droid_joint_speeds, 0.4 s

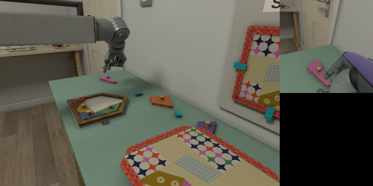R joints -19 87 261 41 -74 -32, 722 388 85, -41 24 -88, 58 81 -5, 10, tips 15 27 122, 15 68 123, 7 37 86, -9 32 78, -19 32 70. Torso joints 596. Base. Camera 619 -396 299, 29 87 -40, 95 -32 0

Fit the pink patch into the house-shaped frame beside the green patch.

[-0.17, -0.08, 0.077, 0.00, 0.19, 0.09, 0.89, 0.000, 0.000, 0.000, 0.000, 0.000, 0.000, 0.000, 0.000, 0.000, 0.000, 0.000, 0.000, 0.000, 0.000, 0.000, 0.000, 0.000, 0.000, 0.000]
